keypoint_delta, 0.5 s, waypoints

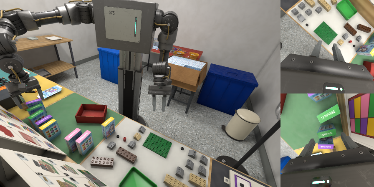R -526 460 523, 0 100 0, -58 0 -82, 86. L 131 433 496, 2 81 -59, -100 0 -4, 36. Base. Camera 592, 5 57 82, 100 -8 0

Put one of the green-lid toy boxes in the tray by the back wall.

R501544500499501501500501500 L500501500 B500500500
